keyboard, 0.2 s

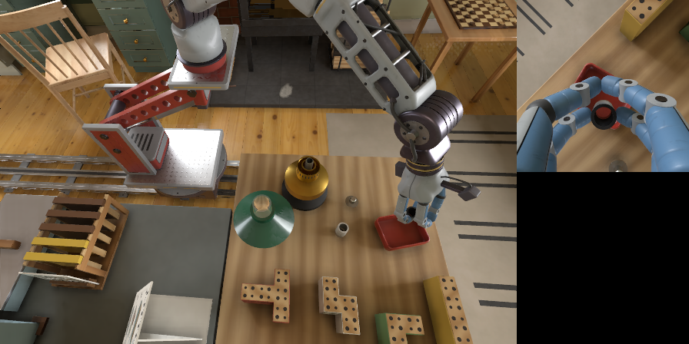R 325 575 216, 27 91 -31, -75 -1 -67, 0, tips 18 -7 146, 18 6 146, -18 20 146, -18 -19 146. Base. Camera 702, -5 86 51, 100 6 0

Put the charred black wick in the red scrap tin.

> d7 f18 s3
